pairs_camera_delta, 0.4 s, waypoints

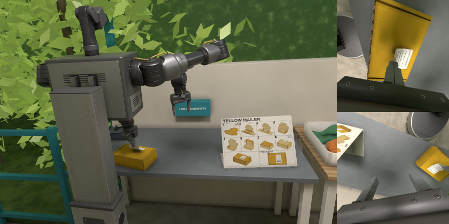R 80 0 1524, 10 89 45, -92 26 -29, 80. L -219 211 1630, 17 86 49, 42 -51 75, 0. Base. Camera 1624, -8 -94 -33

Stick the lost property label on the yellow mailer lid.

R: position x=+0 y=+1 z=+1 rotation rx=-0.1 ry=-0.5 rz=-0.3 | L: position x=+1 y=+25 z=+6 rotation rx=-5.7 ry=-0.6 rz=+3.0 grip=+1 | base forward=+0 left=+0 turn_left=+0.0
